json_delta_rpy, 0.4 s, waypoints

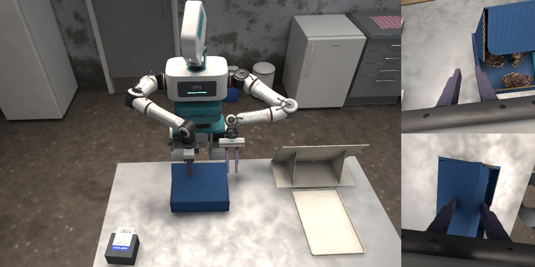R 514 -40 202, 0 0 -100, -100 0 0, 57. L 461 171 128, 68 0 -73, 1 -100 1, 32. Base. Camera 1534 21 1333, -75 0 -66, 1 100 -2

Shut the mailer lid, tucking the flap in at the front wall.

{"right": {"position": {"x": 1.6, "y": -2.0, "z": -2.7}, "rotation": {"roll": 0.0, "pitch": 0.0, "yaw": -0.4}, "grip": 0.44}, "left": {"position": {"x": -1.0, "y": 31.8, "z": 7.7}, "rotation": {"roll": 0.0, "pitch": 5.8, "yaw": -0.1}}}
